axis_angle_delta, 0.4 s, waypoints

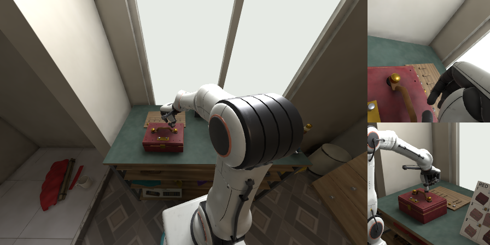R 624 47 147, 7 -1 -100, 93 36 7, 4, tips 25 48 155, 25 85 157, 9 62 105, -14 57 94, -30 56 84. Base. Camera 21 131 709, 70 -22 -67, -30 -95 0

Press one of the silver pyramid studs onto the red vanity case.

position: 11.0 -4.0 -1.9; rotation: 0.04 0.16 -0.99 24.7; gripper: 0.4; thumb: 0.0 0.0 0.0; index: 0.0 -0.1 0.0; middle: 0.0 0.0 0.0; ring: 0.0 0.0 -0.1; little: 0.0 -0.1 0.1
